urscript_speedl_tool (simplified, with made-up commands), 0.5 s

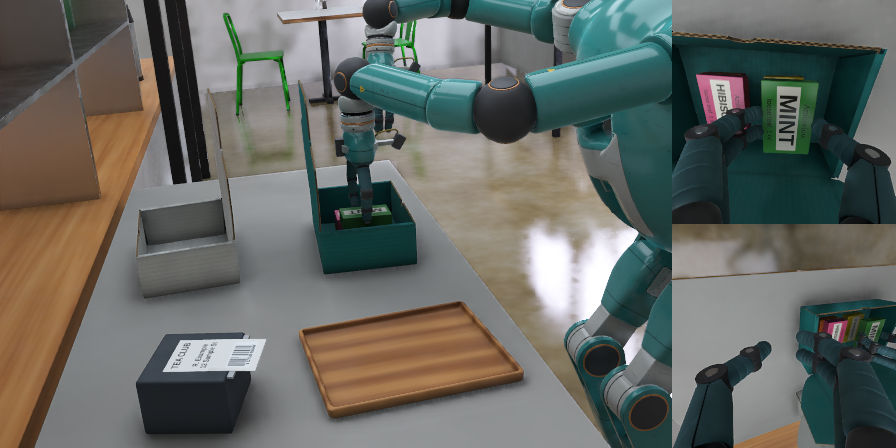R 65 378 1570, -6 96 -28, 12 -27 -95, 27, tips 0 -23 146, 12 21 147, -12 21 147. L 14 463 1302, 0 100 1, 11 1 -99, 52, tips 0 39 145, 12 -30 146, -12 -30 146. Base. Camera 550, -3 35 94, 100 8 0

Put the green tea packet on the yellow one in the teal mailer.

right: speedl(in_tool([0.000, 0.000, 0.000, 0.00, 0.00, 0.00]), a=5)
right: rq_move(201)
right: set_thumb([0.000, 0.000, 0.000])
right: set_index([0.000, 0.000, 0.000])
right: set_middle([0.000, 0.000, 0.000])
left: speedl(in_tool([0.000, -0.001, 0.073, -0.01, 0.01, 0.00]), a=5)
left: rq_move(145)
left: set_thumb([0.000, 0.022, 0.002])
left: set_index([0.000, -0.017, 0.002])
left: set_middle([0.000, -0.016, 0.002])
set_base([0.000, 0.000, 0.000])
